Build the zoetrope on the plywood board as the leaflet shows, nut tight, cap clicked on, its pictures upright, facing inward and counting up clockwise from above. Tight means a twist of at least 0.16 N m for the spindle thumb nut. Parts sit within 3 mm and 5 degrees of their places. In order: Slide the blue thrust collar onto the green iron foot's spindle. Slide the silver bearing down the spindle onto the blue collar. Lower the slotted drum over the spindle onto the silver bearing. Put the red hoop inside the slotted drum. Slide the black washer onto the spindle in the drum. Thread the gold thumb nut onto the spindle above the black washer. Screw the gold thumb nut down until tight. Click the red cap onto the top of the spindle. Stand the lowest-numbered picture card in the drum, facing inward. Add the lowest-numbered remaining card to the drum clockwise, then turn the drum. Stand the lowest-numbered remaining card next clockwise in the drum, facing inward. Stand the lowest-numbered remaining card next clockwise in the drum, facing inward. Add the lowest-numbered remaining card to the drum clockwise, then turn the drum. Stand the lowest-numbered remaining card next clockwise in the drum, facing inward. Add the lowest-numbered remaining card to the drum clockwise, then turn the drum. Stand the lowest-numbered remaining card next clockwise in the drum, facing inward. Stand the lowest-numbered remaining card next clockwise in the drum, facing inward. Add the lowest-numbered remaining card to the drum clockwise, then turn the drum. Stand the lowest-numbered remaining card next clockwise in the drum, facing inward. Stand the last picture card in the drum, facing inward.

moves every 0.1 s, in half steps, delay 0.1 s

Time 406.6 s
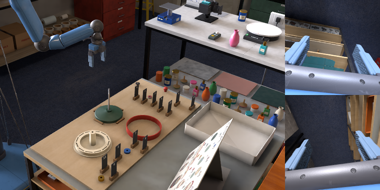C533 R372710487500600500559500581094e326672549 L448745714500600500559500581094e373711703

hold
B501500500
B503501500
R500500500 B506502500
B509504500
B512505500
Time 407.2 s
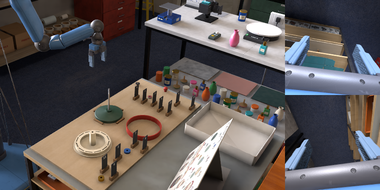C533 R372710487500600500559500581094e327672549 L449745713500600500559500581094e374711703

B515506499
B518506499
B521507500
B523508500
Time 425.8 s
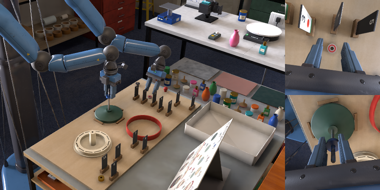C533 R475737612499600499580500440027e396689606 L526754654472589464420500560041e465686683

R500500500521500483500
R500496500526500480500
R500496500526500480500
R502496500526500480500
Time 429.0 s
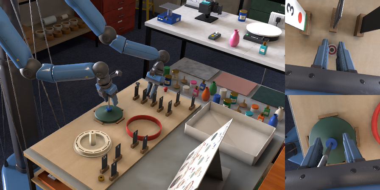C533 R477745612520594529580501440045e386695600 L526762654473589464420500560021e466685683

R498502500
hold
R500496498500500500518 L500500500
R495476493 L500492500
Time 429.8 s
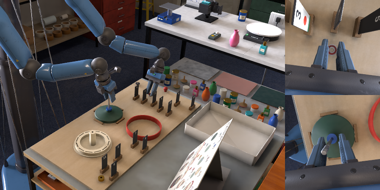C533 R475737609520594528580501440037e384696599 L526756654475590463419502559021e462688683

R477476458485442508500 L470402475499486496500
R480492448481432507500 L458414462498482500500
R483500444481430507500 L445428454496478501500
R481504444479430505500 L432448446496476501500
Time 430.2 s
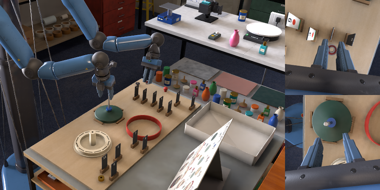C533 R470730600507597524596500472044e390693596 L520735649483590461414505550021e452695682

R481506442478428500500 L423464438496474501500
R483508444478428496500 L416476435498474502500
R485508445481430493500 L414486435497474504500
R487508443481430491500 L416492435497476506500
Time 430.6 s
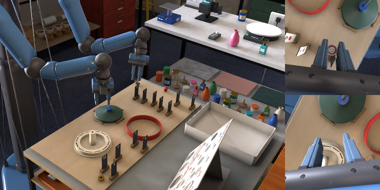C533 R467732587497600508596501527044e392692595 L504726636491590457405506532021e436701681

R489510443482430489500 L418494435497478506500
R491512446484428487500 L418492435499482506500
R493512448485428483500 L419486440501488506500
R493512448487430482500 L433482450501494504500
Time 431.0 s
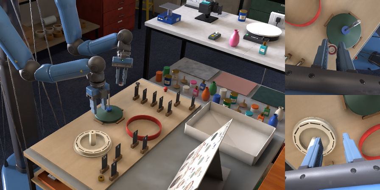C533 R464734575505600496568500573044e385695593 L485724621495589455401503516021e422704682

R492512450491430480500 L449482463499496504500
R494512452493428479500 L473488481
R494514454495428479500
R493516456499430480500
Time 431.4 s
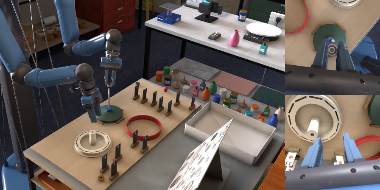C533 R463737563523597496520499598044e376699591 L473721613495589455401500512021e419704682

R493514458501432480500
R494512466503444482500
R494508475502458486500
R496504487501476492500
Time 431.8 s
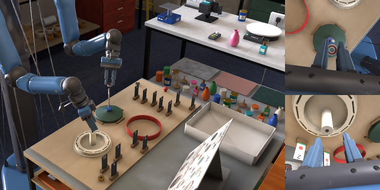C533 R461740555536593512471499596044e372700587 L474721613495589455401500512021e419704682

R498500498
hold
hold
hold
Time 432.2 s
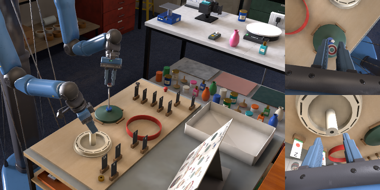C533 R461740553538591517461500592044e372699585 L474721613495589455401500512021e419704682

L498500487
L496500477
L496500477
L497500483
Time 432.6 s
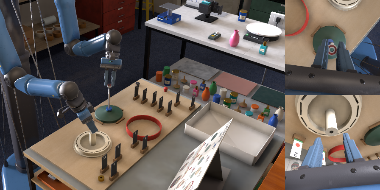C533 R461740553538591516461500592044e372699585 L473721611495589455401500512021e420704681

L499502492
L500504498
L500510502
L500518502
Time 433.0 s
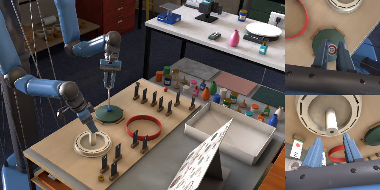C533 R461740553538591516461500592044e372699585 L473721608495589455401500512021e420704680

L500528500
L498534500
L498530500
L500520500
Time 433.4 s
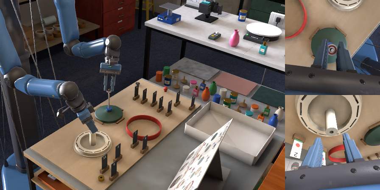C533 R461740553538591516461499592044e372699585 L473727608495589455401500512021e418704681

L500510502
L500504502
hold
hold
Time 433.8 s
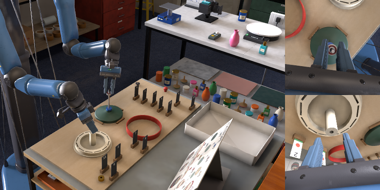C533 R461740553538591516461500592044e372699585 L473730608495589455401500512021e417705682

hold
hold
R502520502 L500514500
R504542503 L500532500
R502552502 L500544500
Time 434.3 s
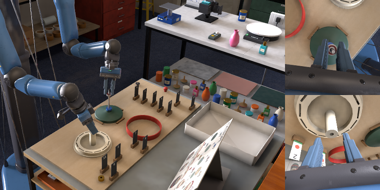C533 R461744553537591516461499592044e372699585 L473733608495589455401500512021e417705682

R500550500 L500550500
R500536500 L500552500
R500520500498500500460 L500550502
R500508500498500500460 L500542502
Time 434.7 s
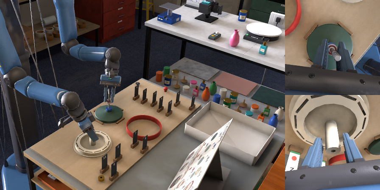C533 R461753553537591516461499592044e371700586 L473744608494589455401500512021e415705684

R500502500500500500460 L500534502
L500520500
R498500500500500500470 L500510500500500500519
L500504500
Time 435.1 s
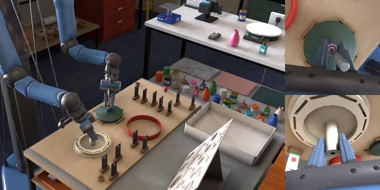C533 R461754553537591516461500592030e371700586 L473751609495589455401500512021e414705685

hold
hold
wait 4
L498498500
hold
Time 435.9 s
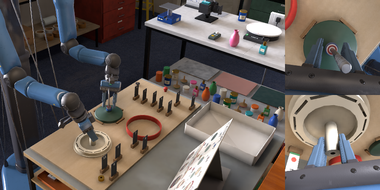C533 R461754553537591516461500592029e371700586 L473751608495589455401500512040e414705685

hold
L498500500
hold
R500498500 L500498500
R500492500 L501488506
R502480502 L501476516502500498481
R505450517 L509464544505500497500
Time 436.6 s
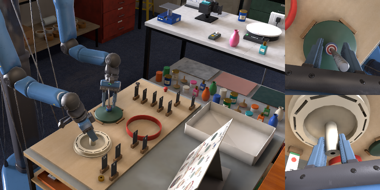C533 R461753553537591516461500592029e371700586 L473750609495589455401500512040e414705685

R508422536500498500500 L522452573505500497500
R508412546500494500500 L535442579509500495500
R512412551500490500500 L549438571514500492500
R513416553500490500500 L562436553516500491500
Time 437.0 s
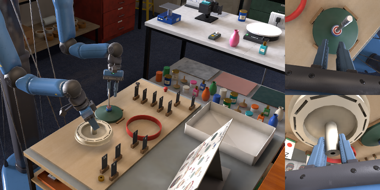C533 R462739560537591517459500591029e372700587 L478739622497591459401503512021e413705686

R515420553500488500500 L574434533518498489500
R517426558502486500500 L583436512516498491500
R516430564502486498500 L584442496514500492500
R516436574500488498500 L569454487509500495500
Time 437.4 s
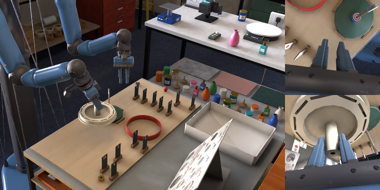C533 R465722572535592520451499587029e377698589 L493725630505595469401509512021e426703680

R519442580500488500500 L549466484505500497500
R518454586500488500500 L526482490
R519468589500488500500
R519488590502490500500 L498498502
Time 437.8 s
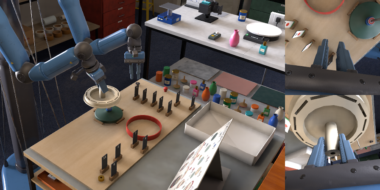C533 R470710589533592523443500582029e383696593 L505718627507596474401511512021e438699674

R517504588502494498500
R514516571500496498500
R510520550
R506512525
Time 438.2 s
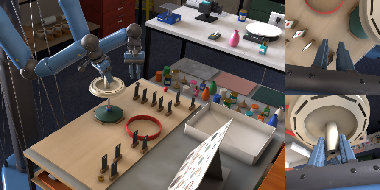C533 R474710608532591525439500579029e385695599 L505718627507596474401511512021e438699674

hold
hold
hold
hold
